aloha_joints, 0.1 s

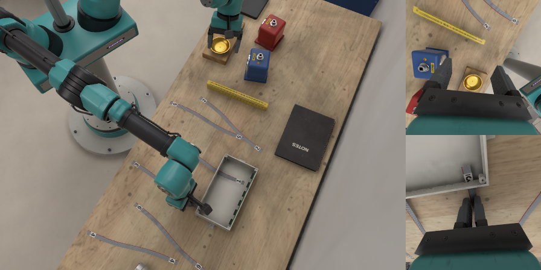R joints -14 79 28 -19 69 -6, 881 -61 17, 16 8 -98, 42 -91 0, 9. L joints 4 19 106 -2 41 -56, 580 338 172, 24 -30 -92, -77 -64 1, 80. Camera 1109 -176 1144, -30 24 -92, 63 78 0
[0.068, 0.338, 1.850, -0.030, 0.709, -0.970, 0.85, -0.252, 1.377, 0.485, -0.325, 1.199, -0.101, 0.09]

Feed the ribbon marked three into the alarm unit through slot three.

[0.068, 0.338, 1.850, -0.030, 0.709, -0.970, 0.85, -0.252, 1.377, 0.487, -0.325, 1.197, -0.100, 0.10]
